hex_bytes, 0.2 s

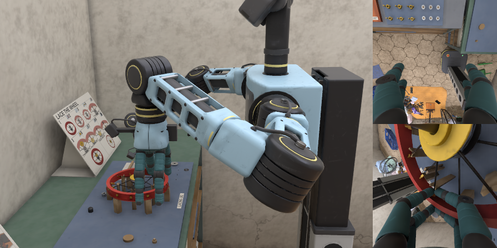R -97 598 1308, 50 77 -41, -51 64 58, 0, tips 18 -8 130, 19 6 129, -19 5 128, -19 -5 128. L -71 350 726, 0 100 0, 8 0 100, 112, tips 19 66 131, 19 -66 131, -19 -66 131, -19 66 131. Base. Camera 683, -1 30 95, 100 2 0

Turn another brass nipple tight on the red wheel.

7FE7EA7FE7417FF880FFF80080080080080B810800800800800800800800800800800800800000800800800800800800800800800800800800800800800
